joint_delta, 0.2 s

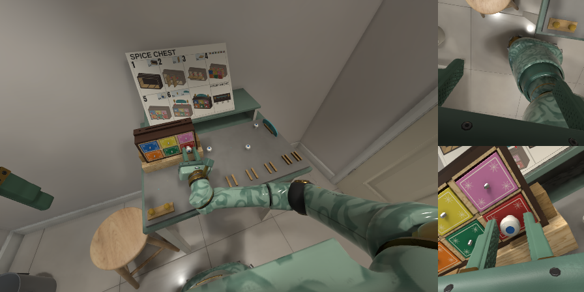R joints 43 16 -80 94 -30 -84 -43, 547 -8 896, 100 8 0, 8 -94 -32, 31. L joints 147 69 -109 136 161 -119 106, 307 275 1125, 0 0 -100, 0 -100 0, 110. Torso joints 312. Base. Head -16 48. Camera 152 -21 1346, 64 -18 -74, -27 -96 0

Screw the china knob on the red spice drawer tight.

R542504447499548453273500 B500500500 E501500
